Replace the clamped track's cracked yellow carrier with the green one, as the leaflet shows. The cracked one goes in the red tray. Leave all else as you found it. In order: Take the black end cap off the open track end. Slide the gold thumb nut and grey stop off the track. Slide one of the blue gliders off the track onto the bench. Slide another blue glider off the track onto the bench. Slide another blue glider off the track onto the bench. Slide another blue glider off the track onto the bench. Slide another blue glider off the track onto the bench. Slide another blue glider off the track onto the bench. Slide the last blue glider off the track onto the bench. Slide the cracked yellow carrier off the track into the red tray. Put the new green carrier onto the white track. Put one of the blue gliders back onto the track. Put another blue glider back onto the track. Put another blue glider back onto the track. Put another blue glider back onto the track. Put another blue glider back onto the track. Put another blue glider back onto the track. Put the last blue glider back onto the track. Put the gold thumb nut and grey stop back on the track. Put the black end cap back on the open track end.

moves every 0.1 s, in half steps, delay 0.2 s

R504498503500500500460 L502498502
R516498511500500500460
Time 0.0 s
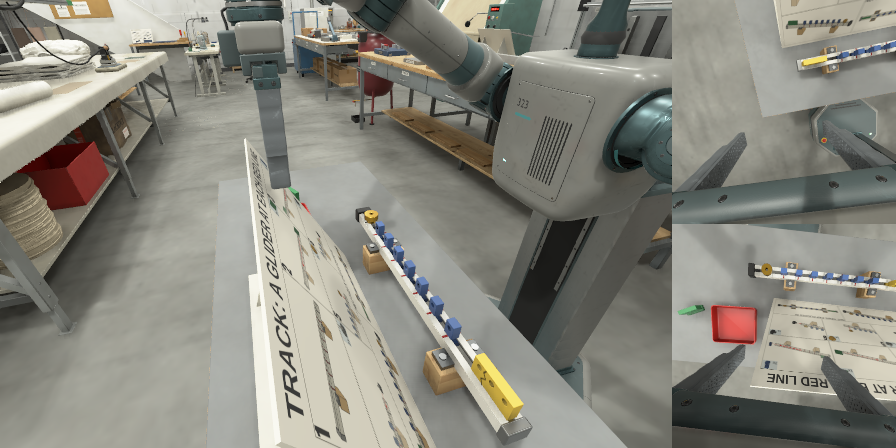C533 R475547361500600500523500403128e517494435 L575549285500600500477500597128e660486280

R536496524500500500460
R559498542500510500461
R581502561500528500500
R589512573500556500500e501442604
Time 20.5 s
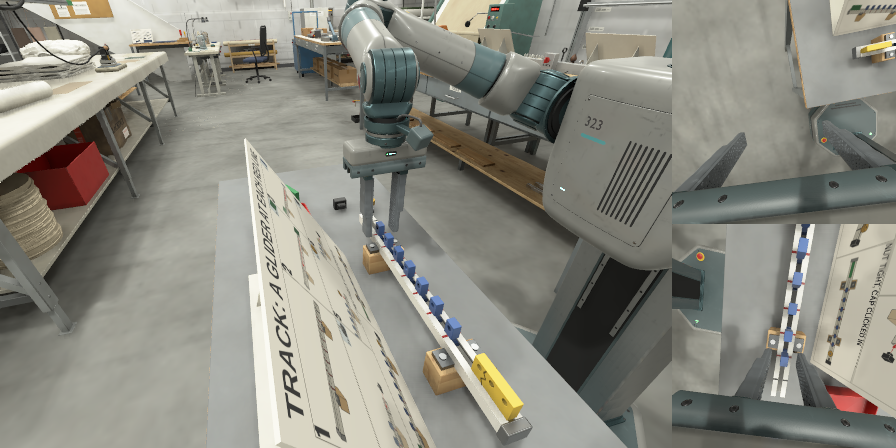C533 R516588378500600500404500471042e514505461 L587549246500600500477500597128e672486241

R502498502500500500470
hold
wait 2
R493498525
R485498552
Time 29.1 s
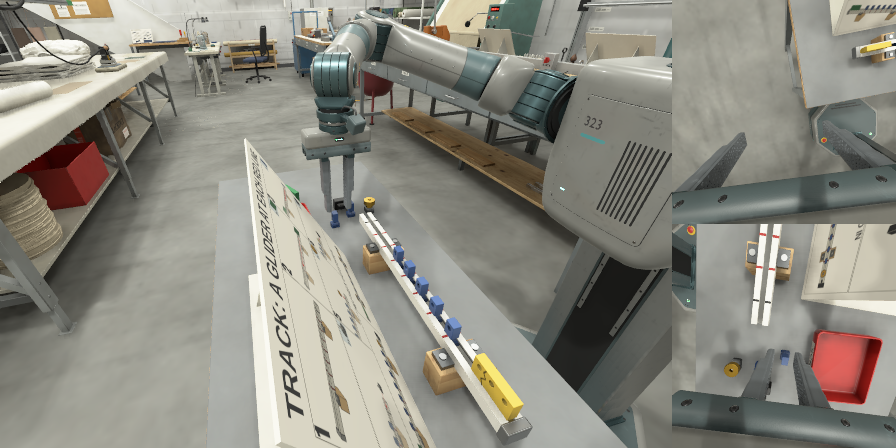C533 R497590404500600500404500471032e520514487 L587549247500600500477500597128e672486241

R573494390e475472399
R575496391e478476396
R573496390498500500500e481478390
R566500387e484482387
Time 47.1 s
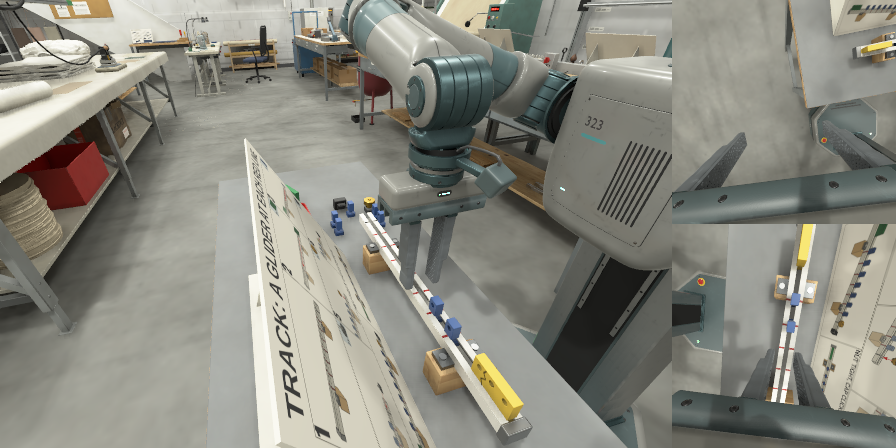C533 R528588340500600501404500472032e515503422 L587549246500600500477500597128e672486241

R508500481
hold
hold
hold
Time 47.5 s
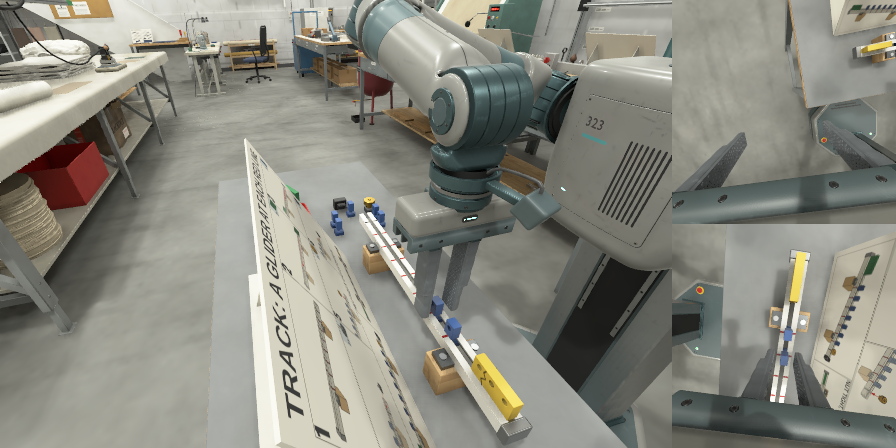C533 R530588330500600500404500472032e517504412 L587549246500600500477500597128e672486241

hold
R502498500500500500468
hold
R502498502
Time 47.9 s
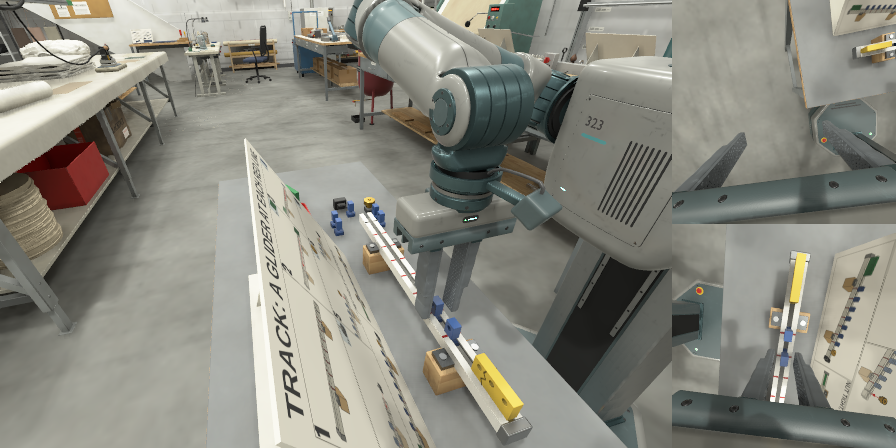C533 R530588330500600500404500472032e517504412 L587549246500600500477500597128e672486241

hold
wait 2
R493498527
R485498556
R473498594
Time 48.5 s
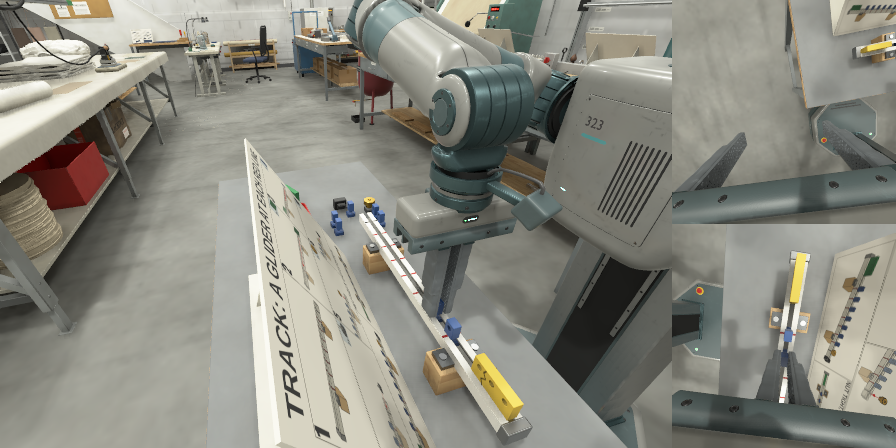C533 R530588330500600500404500472011e517504412 L587549246500600500477500597128e672486241

R468498620
R463498635e484498629
R462498639e491500635
R462498639e497504636
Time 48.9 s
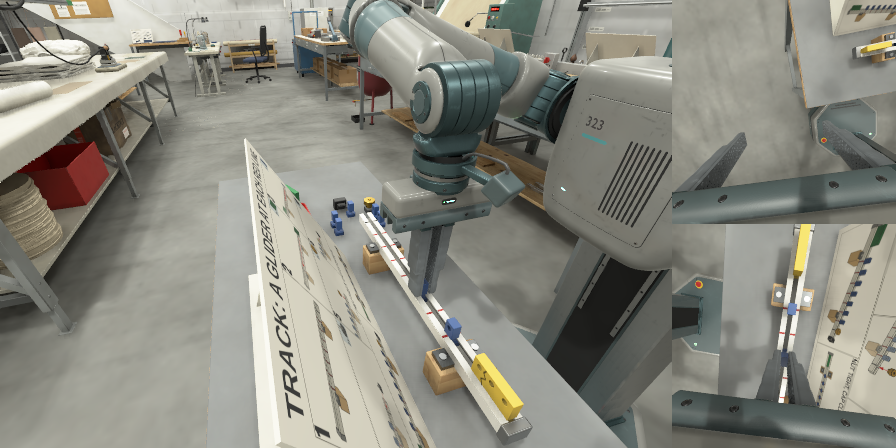C533 R526588342499600500404499472011e514504425 L587549246500600500477500597128e672486241

R462498639e503508637
R462498639e509512637
R461498641e517514638
R462498639e524520635
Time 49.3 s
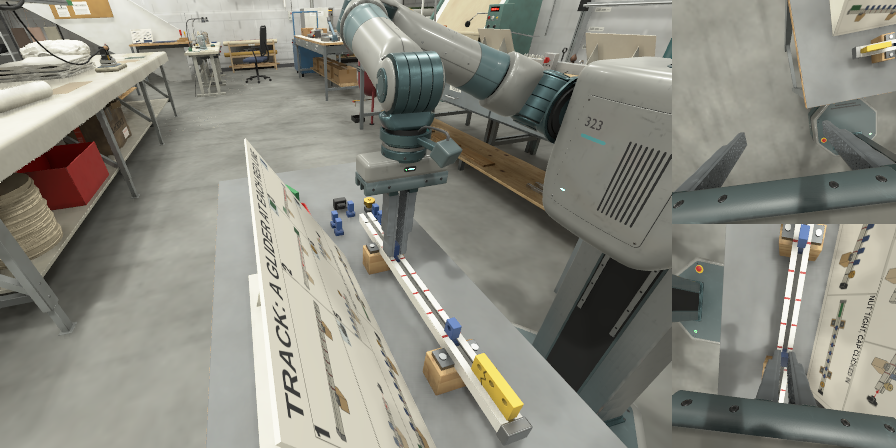C533 R520588365500600499404499471011e513504449 L587549246500600500477500597128e672486241

R463498635e529522628
R468498618e531520610
R471502602e530520596
R475516593e527526581
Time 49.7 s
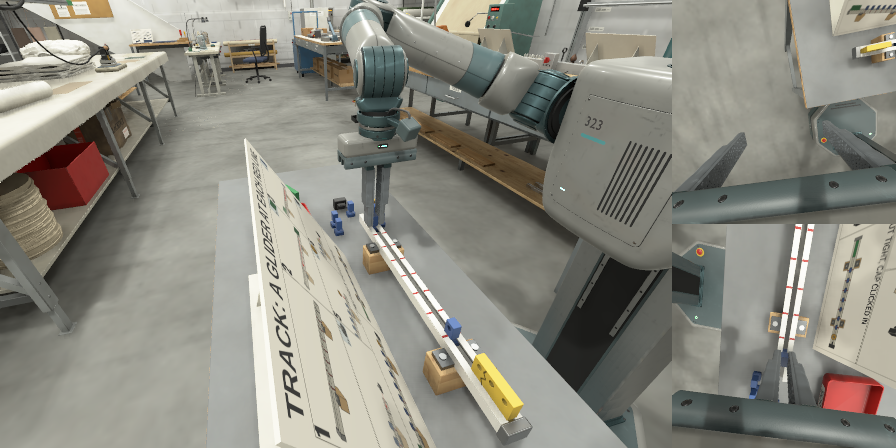C533 R513588388500600499404500471011e517507473 L587549246500600500477500597128e672486241

R476534589e523536576
R479552575e518542565
R484560558e509542545
R491552533500500500500e502532521
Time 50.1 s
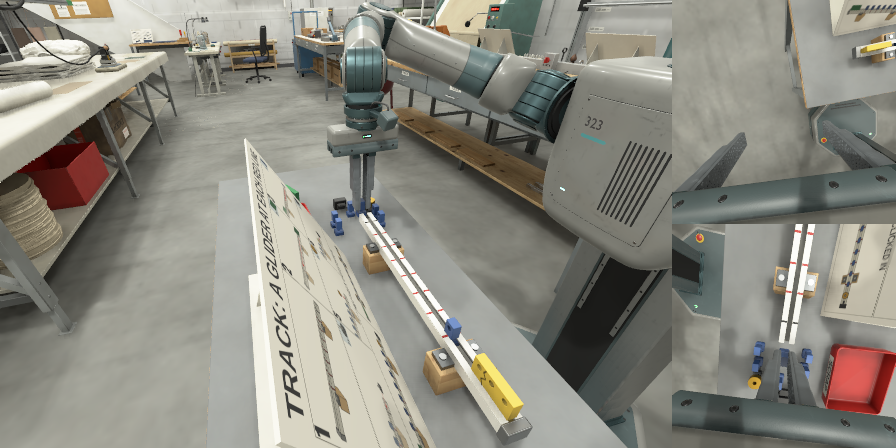C533 R508590405500600500404500471011e522511488 L587549246500600500477500597128e672486241

R497538514
R501518504
hold
hold
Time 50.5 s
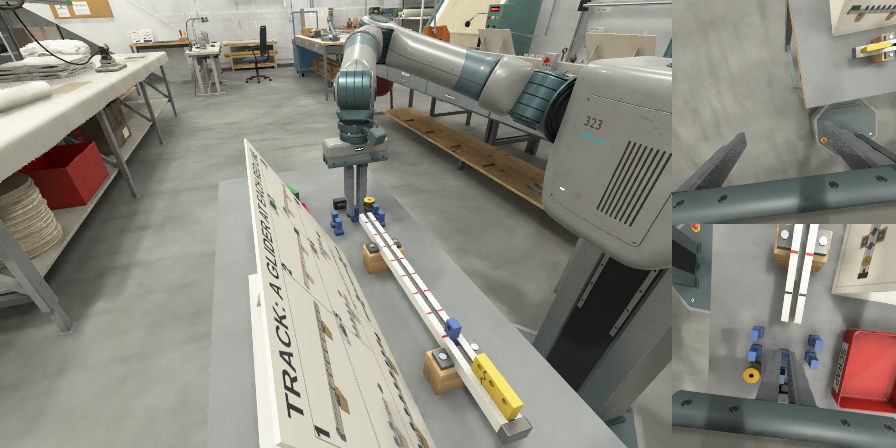C533 R506600412500600500404500472011e523517494 L587549247500600500477500597128e672486241

hold
R502500500500500500521
hold
hold
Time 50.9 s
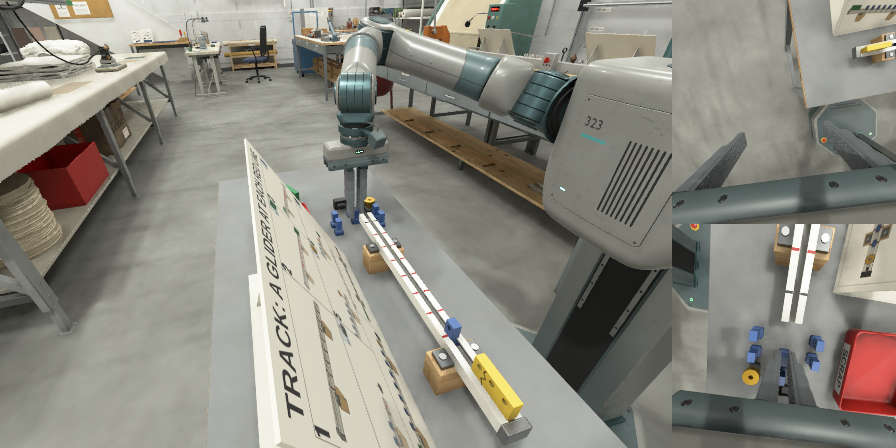C533 R506600412500600500404500472011e523517494 L587549246500600500477500597128e672486241

hold
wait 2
R502476498
R504454491
R513442458
